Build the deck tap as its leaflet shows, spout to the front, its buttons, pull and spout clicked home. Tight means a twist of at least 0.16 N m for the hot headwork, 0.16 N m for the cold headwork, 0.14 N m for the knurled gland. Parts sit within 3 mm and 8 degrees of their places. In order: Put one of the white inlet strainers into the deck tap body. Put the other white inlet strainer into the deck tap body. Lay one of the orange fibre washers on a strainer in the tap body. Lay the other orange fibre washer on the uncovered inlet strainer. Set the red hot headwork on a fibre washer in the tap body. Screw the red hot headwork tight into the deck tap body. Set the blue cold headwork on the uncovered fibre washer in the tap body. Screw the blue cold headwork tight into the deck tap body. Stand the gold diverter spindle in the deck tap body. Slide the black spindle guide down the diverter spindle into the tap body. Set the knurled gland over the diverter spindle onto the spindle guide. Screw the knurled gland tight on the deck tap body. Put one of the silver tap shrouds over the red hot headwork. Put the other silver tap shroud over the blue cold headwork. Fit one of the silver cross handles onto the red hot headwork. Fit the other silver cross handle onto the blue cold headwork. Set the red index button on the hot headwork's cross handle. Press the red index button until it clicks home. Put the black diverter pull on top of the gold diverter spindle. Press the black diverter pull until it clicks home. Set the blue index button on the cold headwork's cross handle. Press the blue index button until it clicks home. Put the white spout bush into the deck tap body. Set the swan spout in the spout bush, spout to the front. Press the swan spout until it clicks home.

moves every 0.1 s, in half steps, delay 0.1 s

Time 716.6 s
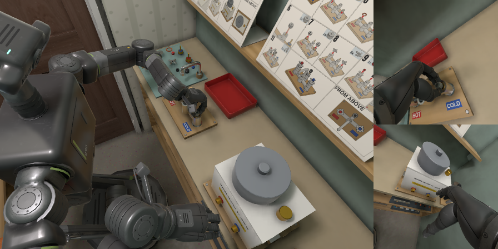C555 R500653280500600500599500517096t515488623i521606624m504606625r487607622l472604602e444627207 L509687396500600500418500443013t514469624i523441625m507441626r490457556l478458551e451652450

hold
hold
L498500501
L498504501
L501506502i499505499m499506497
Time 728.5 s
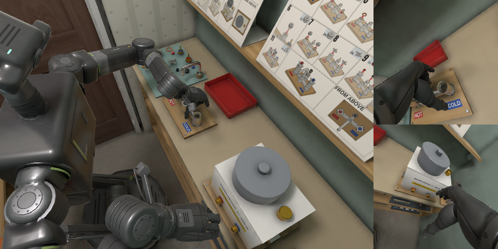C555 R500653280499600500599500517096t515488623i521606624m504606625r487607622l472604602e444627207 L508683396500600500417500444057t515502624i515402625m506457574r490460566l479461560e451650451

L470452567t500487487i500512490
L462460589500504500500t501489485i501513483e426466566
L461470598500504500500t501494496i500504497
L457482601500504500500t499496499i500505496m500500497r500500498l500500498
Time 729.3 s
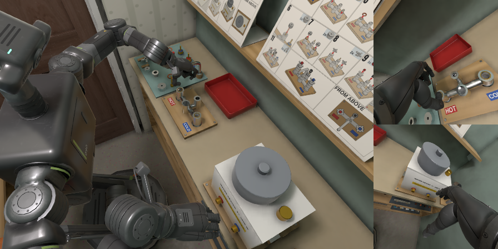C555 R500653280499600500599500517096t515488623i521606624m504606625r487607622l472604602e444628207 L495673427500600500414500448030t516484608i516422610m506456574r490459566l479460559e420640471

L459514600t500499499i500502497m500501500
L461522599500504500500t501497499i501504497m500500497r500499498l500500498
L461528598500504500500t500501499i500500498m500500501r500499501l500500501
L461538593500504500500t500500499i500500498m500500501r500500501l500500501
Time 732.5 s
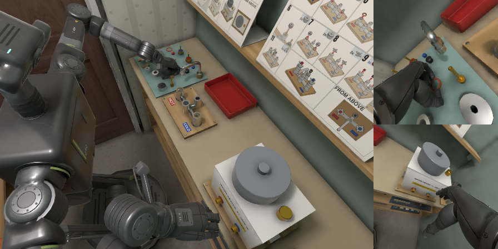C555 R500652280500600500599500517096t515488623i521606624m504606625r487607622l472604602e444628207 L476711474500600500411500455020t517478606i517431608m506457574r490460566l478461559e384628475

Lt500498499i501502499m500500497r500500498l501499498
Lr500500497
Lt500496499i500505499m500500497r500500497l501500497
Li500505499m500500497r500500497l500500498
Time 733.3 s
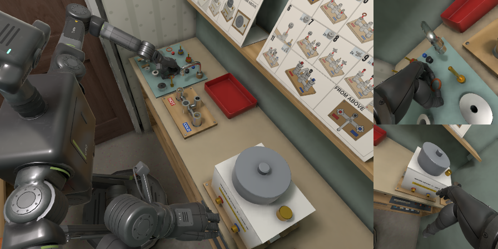C555 R500652280500600500599500517096t515488623i521606624m504606625r487607622l472604602e444628207 L476710474500600500411500455019t517478607i517430608m506456567r491460560l479461555e384628475

hold
hold
L500498500m500499499r499499499l500499499
L500494500
L500488500
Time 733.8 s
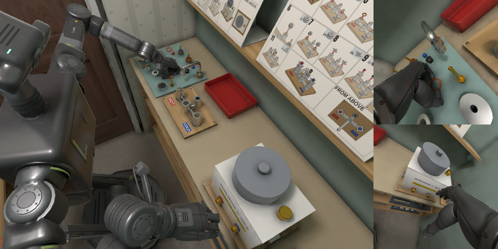C555 R500652280500600500599500517096t515488623i521606624m504606625r487607622l472604602e444628207 L476710474500600500411500455019t517477607i517430608m506456565r490459558l478459553e384628475

L502480499
L502470499
L503456497
L503436491
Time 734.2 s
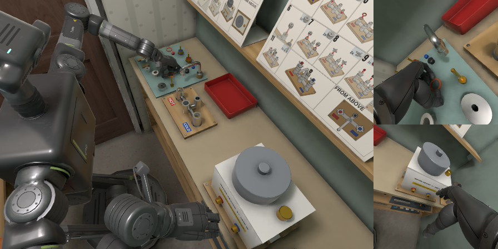C555 R500652280500600500599500517096t515488623i521606624m504606625r487607622l472604602e444628207 L476707474500600500411500455019t517477607i517430608m506456565r490458558l478459553e382626474

L506420479
L513412461
L521416444
L526430425
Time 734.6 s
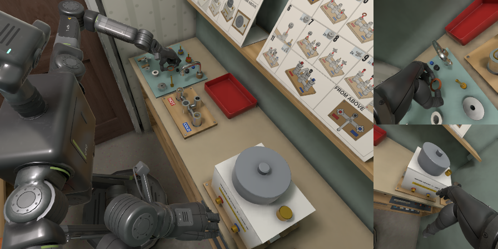C555 R499652280500600500599500517096t515488623i521606624m504606625r487607622l472604602e444628207 L477690469500600500411500455019t517477607i517430608m506456565r490458558l478459553e380624474

L528446414
L534466404
L535482402e580542507
L534504404
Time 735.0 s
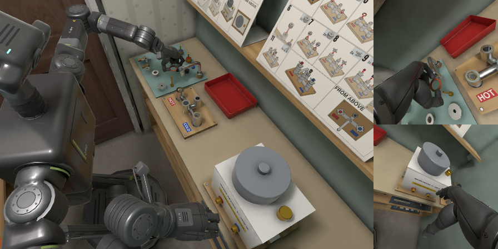C555 R500652280500600500599500517096t515488623i521606624m504606625r487607622l472604602e444628207 L483681453500600500411500455019t517477607i517430608m506456565r490458558l478459553e388629475

L532518411
L523538430
L515544454
L508542477
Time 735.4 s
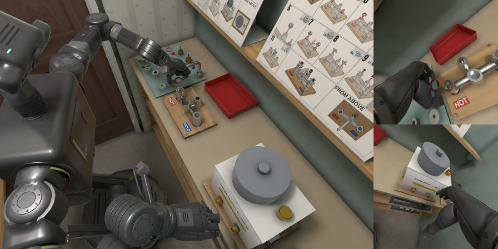C555 R500653280500600500599500517096t515488623i521606624m504606625r487607622l472604602e444627207 L489684436500600500411500455019t517477607i517430608m506456565r490458558l478459553e405638475

L502532491
L500516500
L500506500
hold
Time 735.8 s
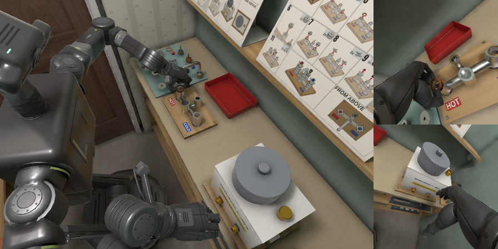C555 R500653280500600500599500517096t515488623i521606624m504606625r487607622l472604602e444627207 L490691433500600500411500455019t517477607i517430608m506456565r490458558l478459553e407641474

hold
L500504500
L501510502
L503510503
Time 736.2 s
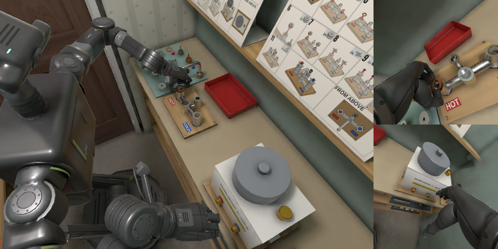C555 R500653280500600500599500517096t515488623i521606624m504606625r487607622l472604602e444627207 L490692433500600500411500455019t517477607i517430608m506456565r490458558l478459553e407641474

hold
L499502502
L494500500
L495500497
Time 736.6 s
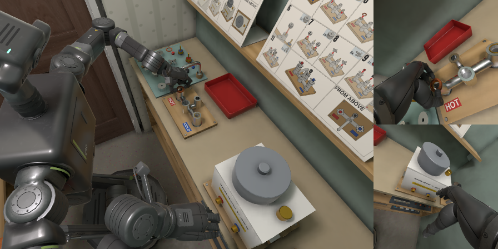C555 R500653280500600500599500517096t515488623i521606624m504606625r487607622l472604602e444627207 L490693433500600500411500455019t517477607i517430608m506456565r490458558l478459553e407642474

L499500496
L503500497
L506500498
L505500503
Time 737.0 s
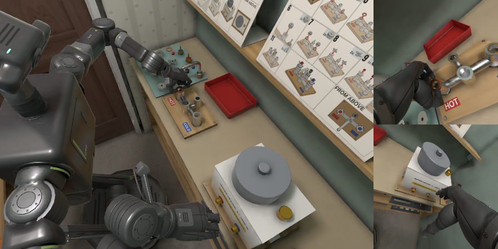C555 R500653280500600500599500517096t515488623i521606624m504606625r487607622l472604602e444627207 L490693432500600500411500455019t517477607i517430608m506456565r490458558l478459553e407642474

L502500506
L498500507
L497500503
L498500499
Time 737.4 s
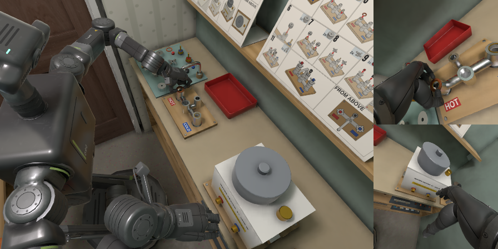C555 R500653280500600500599500517096t515488623i521606624m504606625r487607622l472604602e444627207 L490693433500600500411500455020t517478607i517431608m506456565r490458558l478459553e407642474

L499500496
L501502498
L502502501
hold
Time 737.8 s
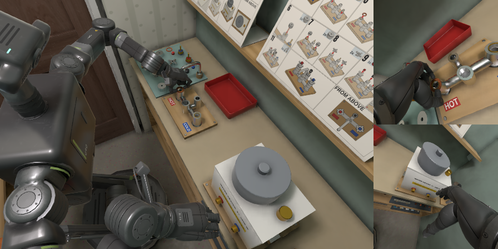C555 R500653280500600500599500517096t515488623i521606624m504606625r487607622l472604602e444627207 L490693433500600500411500455020t517478607i517431608m506456565r490458558l478459553e407642474

hold
hold
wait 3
L498502501
hold
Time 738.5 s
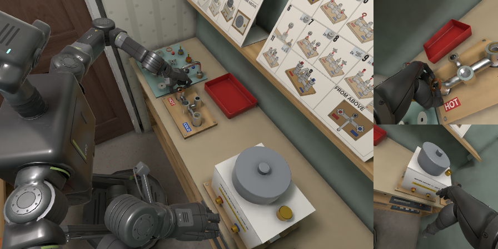C555 R500653280500600500599500517096t515488623i521606624m504606625r487607622l472604602e444627207 L490694433500600500411500455019t517477607i517431608m506456565r490458558l478459553e407642474

L500500500
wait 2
L500500500500502500500t499499499i500503499
Lt500499500i500501500
Lt500501500i500499500
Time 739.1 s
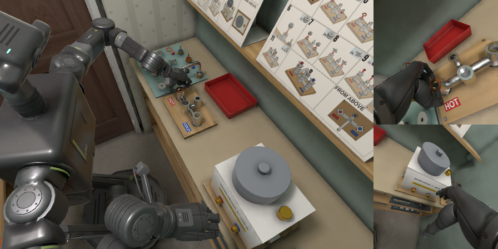C555 R500653280500600500599500517096t515488623i521606624m504606625r487607622l472604602e444627207 L490694433500600500410500456020t517478607i517431608m506456565r490458558l478459553e407642474

Lt500502500i500498500
Lt500503500i500497500
Lt500504500i500497500
Lt499505500i499494500m500501504r500500502l500502502
Lt499503500m500500506l500501504
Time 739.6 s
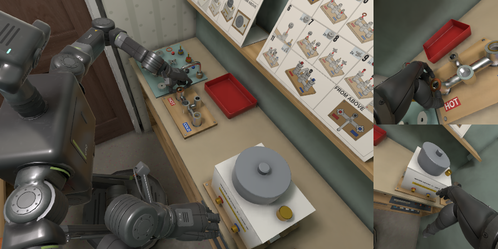C555 R500653280500600500599500517096t515488623i521606624m504606625r487607622l472604602e444627207 L490694433500600500410500456024t517481607i517428608m506456565r490458558l478459553e407642474

Lm500500506r500501506
Lm500500505l500500503
Lr500501505
Lm500500502r500500502l501500502
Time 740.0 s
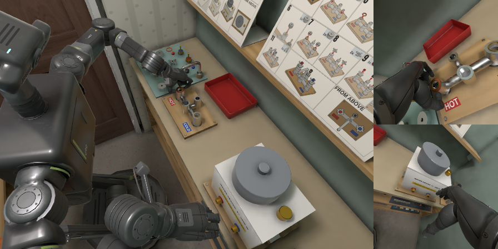C555 R500653280500600500599500517096t515488623i521606624m504606625r487607622l472604602e444627207 L490694433500600500410500456029t516484607i516423608m506456572r490460564l478460557e407642474

Lr500500502
L501490502m500500501l501500501
L501472502l500501501
L497454518502502499500
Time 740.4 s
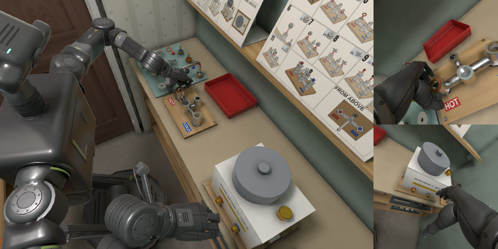C555 R500653280500600500599500517096t515488623i521606624m504606625r487607622l472604602e444627207 L490693433500600500410500456029t516484607i516423608m506456574r490460566l479460559e407642474

L489446547502504501500
L484448578502506501500
L481460596505506503500
L480472606507508502500l501500500
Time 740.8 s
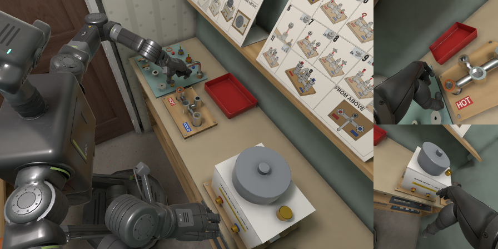C555 R500653280500600500599500517096t515488623i521606624m504606625r487607622l472604602e444627207 L488684441500600501409500458029t516484607i516423608m506456574r490460566l478461559e400636475

L480482608507508502500
L480488608507510502500
L482494606507510504500
L480498608507510504500
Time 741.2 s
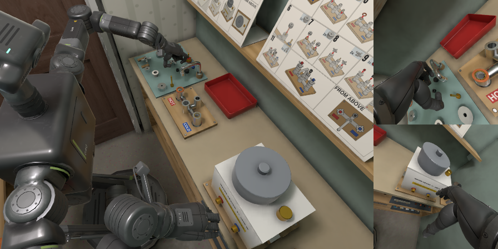C555 R500652280500600500599500517096t515488623i521606624m504606625r487607622l472604602e444627207 L484680463498600506407500464029t516484607i516423608m506456574r490460566l479461559e386628475

L480500608509510502500
L480504608509510502500
L480508606509510502500
L480512606509510502500e489504499
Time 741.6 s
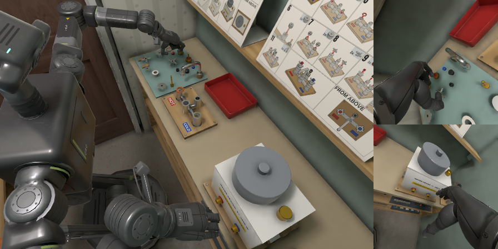C555 R500652280500600500599500517096t515488623i521606624m504606625r487607622l472604602e444627207 L479680486497599512404500470029t516484607i516423608m506456574r490460566l479461559e380624474

L480516606509508502500e496508499
L484522605509508502500
L481530604507508502500
L482536599507508502500
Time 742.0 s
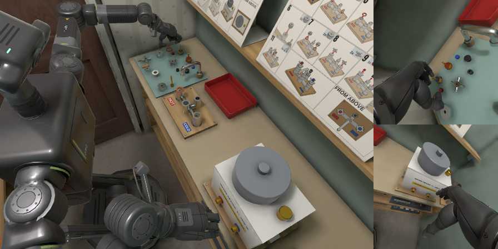C555 R500652280500600500599500517096t515488623i521606624m504606625r487607622l472604602e444627207 L475683508496598517403500476029t516484607i516423608m506456574r490460566l479461559e379625474

L482544593507506502500
L486552577506506500500
L489558560
L495552537
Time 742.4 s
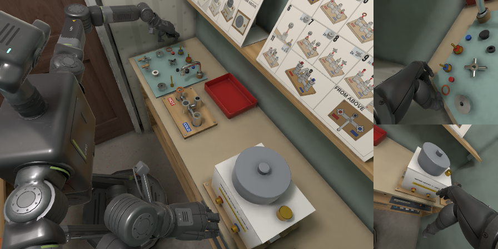C555 R500652281500600500599500517096t515488623i521606624m504606625r487607622l472604602e444627207 L471693527496598521402500481029t516484607i516423608m506456574r490460566l479461559e385628475

L497542518
L500526506
L500510500
L501502498
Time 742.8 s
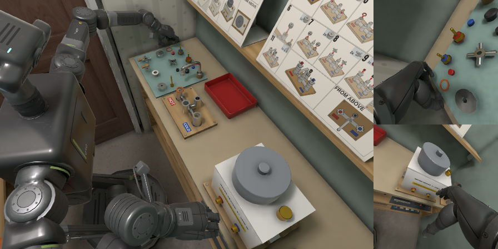C555 R500652281500600500599500517096t515488623i521606624m504606625r487607622l472604602e444627207 L470702533496598522402500482029t516484607i516423608m506456574r490460566l479461559e389631475

hold
hold
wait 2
L503496495
hold
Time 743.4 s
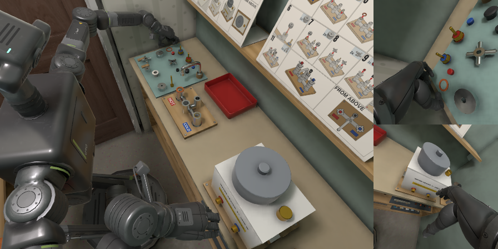C555 R500652281500600500599500517096t515488623i521606624m504606625r487607622l472604602e444627207 L470702533496597522402500482029t516484607i516423608m506456574r490460566l479461559e389632475

hold
hold
L500510500
L500526500
L502534499
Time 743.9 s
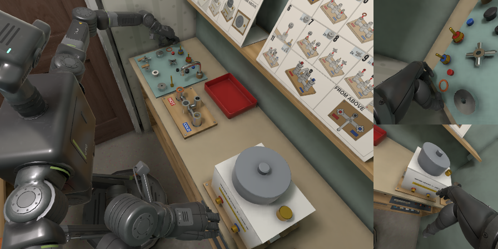C555 R500652280500600500599500517096t515488623i521606624m504606625r487607622l472604602e444627207 L470703533496597522402501482029t516484607i516423608m506456574r490460566l479461559e390632475

L502532499t500498500i500503500
L500524500t501495500i501505500
L499516498i501505500
Lt501496500i501505500
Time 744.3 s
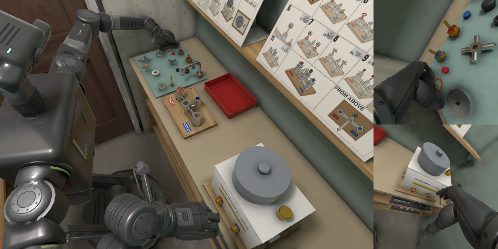C555 R500652281500600500599500517096t515488623i521606624m504606625r487607622l472604602e444627207 L470709533496597522402500482026t516482607i516426608m506456574r490460566l479461559e391634475

Li500505500
Lt500498500i500505500
L500500500i500505500
Lt499501499i500502499r500500499
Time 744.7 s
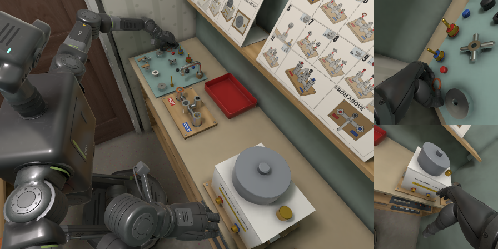C555 R500652280500600500599500517096t515488623i521606624m504606625r487607622l472604602e444627207 L470710533496597522402501482020t517478607i517431608m506456574r490460566l479461559e392634475

Lt500498498i501504498m500500497r500500497l500500498
hold
Lt501496499i501505499m500500497r500500497l501500497
Lm500500497r500500497
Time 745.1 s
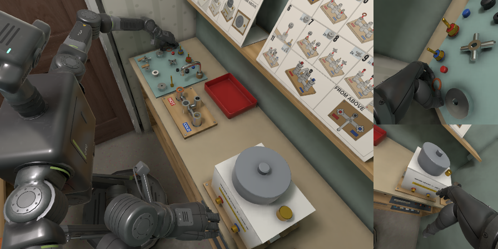C555 R500652280500600500599500517096t515488623i521606624m504606625r487607622l472604602e444627207 L470710533496597522402501481020t517478606i517431608m506456571r490460564l479461557e392634475

Lt500497499m500500497r500500497l501499498
Lm500500497r500500497l500500498
hold
Lm500500497r500499497l500499498
hold
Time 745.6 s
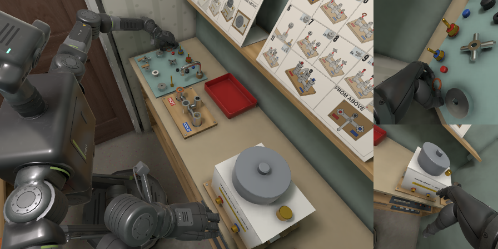C555 R500652280500600500599500517096t515488623i521606624m504606625r487607622l472604602e444627207 L470710533496597522402501482019t517478607i517431608m506456567r490460560l479461554e392634475

hold
L502498499
L502494499m500499499r500499499l500499499
L502488499
L501480498
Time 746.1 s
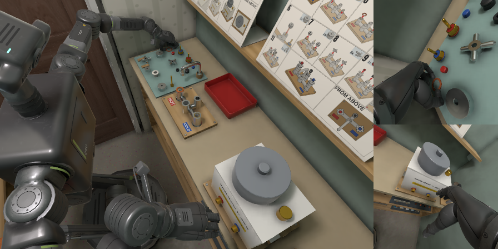C555 R500652281500600500599500517096t515488623i521606624m504606625r487607622l472604602e444627207 L470710533496597522402500482020t517478607i517431608m506456565r490459558l478459552e392634475

L501468496t499499499i500504498m500500501r500500501l500501501
L502454493m500501502l501501502
L508436477m500501503r500500502
L512424457
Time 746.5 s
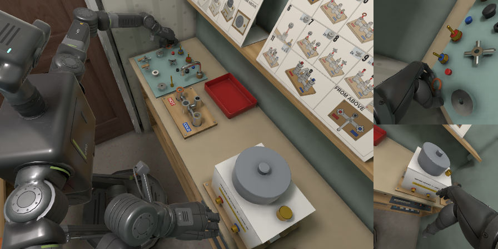C555 R500652281500600500599500517096t515488623i521606624m504606625r487607622l472604602e444627207 L471701531496597522402500482020t517478607i517431608m506456566r490458559l479459554e388631475

L517424432
L521434416
L526446406
L529456401t500498499i501505499
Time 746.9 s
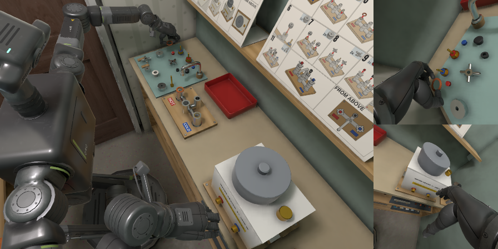C555 R500652280500600500599500517096t515488623i521606624m504606625r487607622l472604602e444627207 L474689518496597522402501482020t517478607i517431608m506456567r490458560l479459554e383627474

L528464398i501505498m500500499
L529470395t500497499r500500499
L529474395i501506498m500499498l500500499
L531478395r499499498
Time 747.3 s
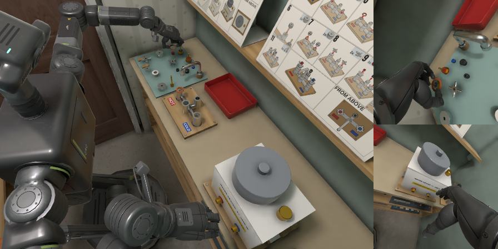C555 R500652280500600500599500517096t515488623i521606624m504606625r487607622l472604602e444627207 L480682497497597522402501482019t517478607i517431608m506456567r490458559l479459554e381625474

L529482395
L529484395m500500499
L530486393
L530488393
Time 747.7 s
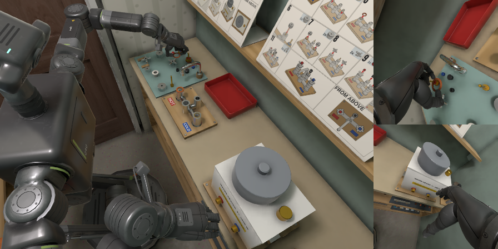C555 R500652280500600500599500517096t515488623i521606624m504606625r487607622l472604602e444627207 L486678476497597522402501482020t517478608i517431608m506455565r490458558l478459553e385627475

L530492393e566526503
L530494393501500502500e575530498
L530494393e580530497
L528500393
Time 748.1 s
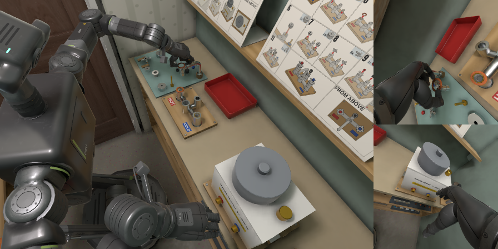C555 R500652280500600500599500517096t515488623i521606624m504606625r487607622l472604602e444627207 L493677451496597522402500481020t517478608i517432608m506455565r490458558l478459553e402635475

L529500395
L528502393
L529504395
L529508395t499498498i500504498
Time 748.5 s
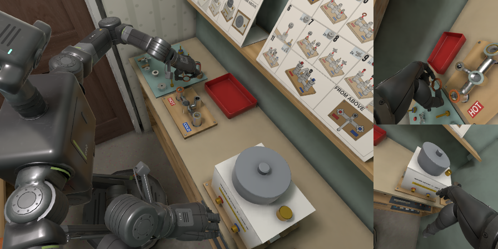C555 R500652280500600500599500517096t515488623i521606624m504606625r487607622l472604602e445628207 L498677432496597522402500481020t517478608i517432608m506455565r490458558l478459553e417640472

L529512395m500500501r500500501
L527516396m500501502l500500501e596524444
L526520398r500501502
L526526405m500500502
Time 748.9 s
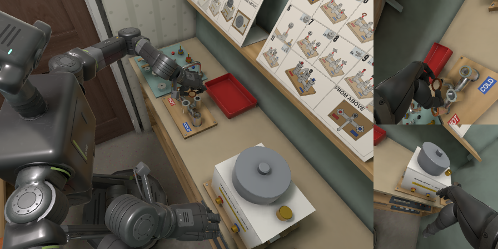C555 R500653280500600500599500517096t515488623i521606624m504606625r487607622l472604602e445628207 L504680411496597522402500482020t517478607i517431608m506456566r490458559l478459553e437646463

L522534420
L516538441
L507536467
L501530489
